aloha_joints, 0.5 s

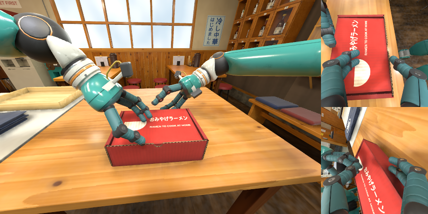R joints 63 46 -58 71 128 -61 71, 520 -65 90, -8 83 -56, 53 -44 -73, 66, tips 0 -42 146, 12 40 146, -12 41 147. L joints 78 52 -79 103 -73 45 -134, 416 -1 96, -9 -63 -77, -99 15 -1, 70, tips 0 44 145, 12 -42 147, -12 -44 146. Torso joints 482. Base. Head -9 29. Camera 198 -14 265, 87 -13 -48, -15 -99 0
[1.366, 0.900, -1.382, 1.795, -1.275, 0.779, -2.342, 0.56, 0.000, 0.044, 0.145, 0.012, -0.042, 0.147, -0.012, -0.044, 0.146, 1.103, 0.805, -1.020, 1.238, 2.227, -1.068, 1.233, 0.52, 0.000, -0.042, 0.146, 0.012, 0.040, 0.146, -0.012, 0.041, 0.147, 0.482, 0.000, 0.000, 0.000, -0.151, 0.497]

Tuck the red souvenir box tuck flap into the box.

[1.350, 0.849, -1.352, 1.684, -1.135, 0.899, -2.400, 0.61, 0.000, 0.047, 0.145, 0.012, -0.046, 0.147, -0.012, -0.049, 0.147, 1.104, 0.805, -1.019, 1.239, 2.230, -1.069, 1.236, 0.51, 0.000, -0.042, 0.145, 0.012, 0.041, 0.146, -0.012, 0.038, 0.147, 0.482, 0.000, 0.000, 0.000, -0.151, 0.497]
